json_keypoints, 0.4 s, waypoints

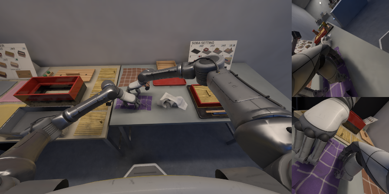R 658 66 838, -3 4 -100, 11 99 4, 42, tips 14 22 134, 25 80 135, 6 80 135, -11 80 132. L 558 76 837, 14 -4 -99, 11 99 -2, 42, tips 14 -22 134, 25 -80 135, 6 -79 135, -11 -80 131. Base. Head -3 50. Camera 134 -3 1453, 64 -3 -77, -5 -100 0
{"right": {"points": [661.3, 60.7, 957.6, 654.4, 35.2, 836.5, 661.2, 96.5, 839.0], "thumb": [13.9, 22.0, 133.9], "index": [24.6, 79.9, 135.2], "middle": [6.4, 80.1, 134.9], "ring": [-11.4, 79.9, 131.5]}, "left": {"points": [541.5, 79.9, 956.3, 561.0, 106.3, 836.8, 554.5, 45.0, 838.1], "thumb": [13.8, -21.8, 133.9], "index": [24.8, -79.7, 135.3], "middle": [6.3, -79.4, 135.2], "ring": [-11.4, -79.9, 131.5]}, "base": [0.0, 0.0, 0.000], "head": [-0.051, 0.873]}

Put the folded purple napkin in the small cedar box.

{"right": {"points": [660.7, 60.1, 952.4, 654.5, 34.8, 831.2, 661.0, 96.1, 833.8], "thumb": [13.6, 22.2, 133.9], "index": [24.5, 79.8, 135.2], "middle": [6.4, 79.9, 134.9], "ring": [-11.4, 79.8, 131.4]}, "left": {"points": [542.5, 78.8, 951.8, 562.0, 105.2, 832.3, 555.5, 43.9, 833.6], "thumb": [13.7, -21.1, 134.0], "index": [24.8, -80.0, 135.2], "middle": [6.3, -79.3, 135.0], "ring": [-11.4, -80.0, 131.4]}, "base": [0.1, 0.7, 0.000], "head": [-0.050, 0.873]}
